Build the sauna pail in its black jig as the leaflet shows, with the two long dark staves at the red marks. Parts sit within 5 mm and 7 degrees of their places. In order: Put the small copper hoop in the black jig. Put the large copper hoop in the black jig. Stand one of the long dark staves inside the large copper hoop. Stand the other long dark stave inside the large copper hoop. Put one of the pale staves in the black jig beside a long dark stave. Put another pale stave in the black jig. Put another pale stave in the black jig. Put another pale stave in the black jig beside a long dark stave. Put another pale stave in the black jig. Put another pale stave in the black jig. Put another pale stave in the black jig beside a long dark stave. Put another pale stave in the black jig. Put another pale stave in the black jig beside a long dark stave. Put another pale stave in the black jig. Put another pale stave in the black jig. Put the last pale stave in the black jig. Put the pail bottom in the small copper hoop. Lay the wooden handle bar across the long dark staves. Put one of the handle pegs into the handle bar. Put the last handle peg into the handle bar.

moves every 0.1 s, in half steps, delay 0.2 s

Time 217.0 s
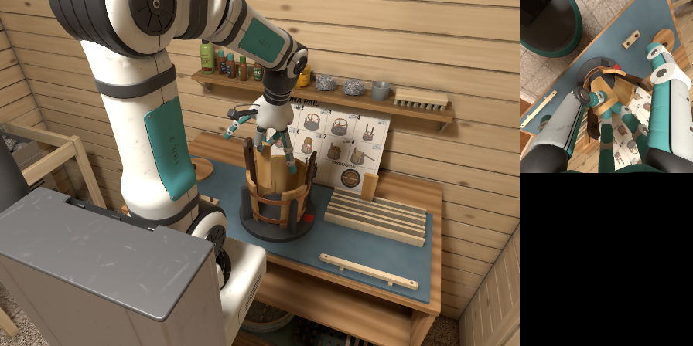C537 R501620437481596521548491587007t500488646i589471645m506510645r494509647l400468640e466516346

R497560502503502498500
R498562501502504499500
R500564500
R501564502502502499500m490479484r511473479
R501562502502502499500
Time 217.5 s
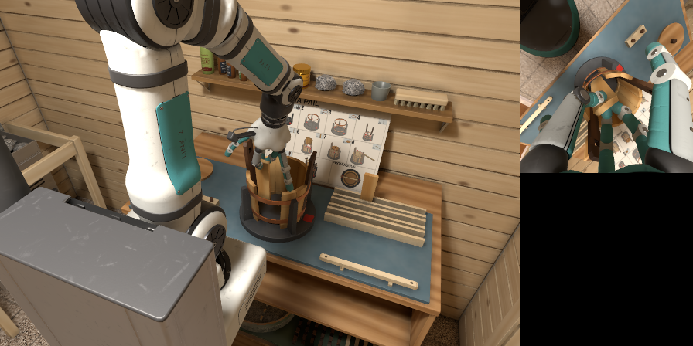C537 R501636438483596522551489585007t500488646i589471645m506510645r494509647l400468640e471516354

R498556501502504499500
R498546501500504500500
R498534501497504502500
R501528502497504502500
R499524503498504504500
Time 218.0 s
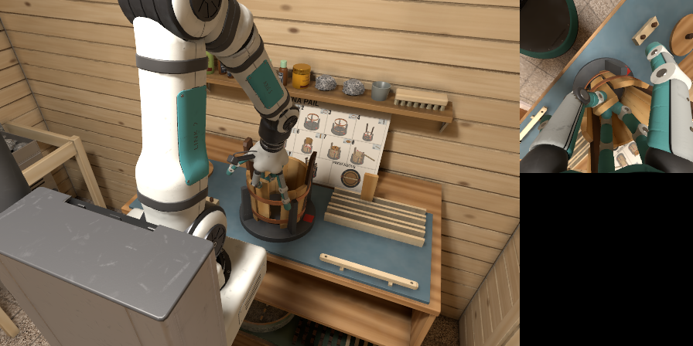C537 R500650438484596523553489584007t500488646i589471645m506509645r494509647l400468640e476517363

R498520501499504503500
R500518500500504500500
R498516501502504499500
R498512501502504499500m491479485
hold
